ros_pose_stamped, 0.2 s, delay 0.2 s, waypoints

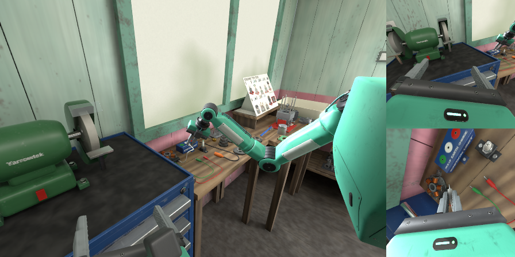R 694 -234 102, 47 2 -88, -78 -45 -43, 10. L 512 347 282, 86 -51 -7, -50 -79 -34, 110. Base. Camera 320 482 539, 41 -82 -40, -89 -45 1
right_pose: {position: {x: 0.6941, y: -0.2345, z: 0.1021}, orientation: {x: -0.826, y: 0.507, z: -0.204, w: 0.135}}
right_gripper: {position: 0.0103}
left_pose: {position: {x: 0.5122, y: 0.3472, z: 0.2824}, orientation: {x: 0.661, y: -0.314, z: 0.678, w: 0.065}}
left_gripper: {position: 0.1100}
base: {forward: 0.0000, left: 0.0000, turn_left: 0.000}

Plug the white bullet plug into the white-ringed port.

right_pose: {position: {x: 0.7029, y: -0.2478, z: 0.1101}, orientation: {x: -0.787, y: 0.565, z: -0.178, w: 0.172}}
right_gripper: {position: 0.0000}
left_pose: {position: {x: 0.5123, y: 0.3469, z: 0.2824}, orientation: {x: 0.661, y: -0.315, z: 0.679, w: 0.065}}
base: {forward: 0.0000, left: 0.0003, turn_left: 0.000}
